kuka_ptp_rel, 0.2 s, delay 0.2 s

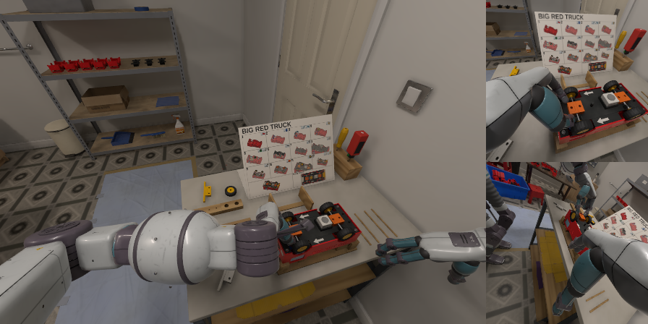R joints 113 103 -112 122 113 -52 -66, 406 -452 118, 0 0 -100, 34 94 0, 119, tips 18 -19 150, 31 140 150, 6 144 153. L joints 71 29 -81 133 13 -90 121, 506 -122 121, 10 -54 -84, -95 -29 8, 20, tips 22 -30 152, 23 -85 154, 9 -56 79. Torso joints 489. Base. Camera 194 2 663, 76 2 -66, 2 -100 0

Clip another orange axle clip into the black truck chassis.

R: PTP_REL {A1 -0.01, A2 -0.05, A3 -0.05, A4 -0.09, A5 0.06, A6 0.02, A7 -0.08}
L: PTP_REL {A1 0.79, A2 -0.77, A3 -0.22, A4 -0.17, A5 0.56, A6 -0.63, A7 0.43}
L: GRIP(10.4)
L: SET_thumb({thumb_x -0.1, thumb_y -3.8, thumb_z -0.4})
L: SET_index({index_x 0.6, index_y 3.4, index_z -0.3})
L: SET_middle({middle_x 0.0, middle_y 0.0, middle_z -2.3})
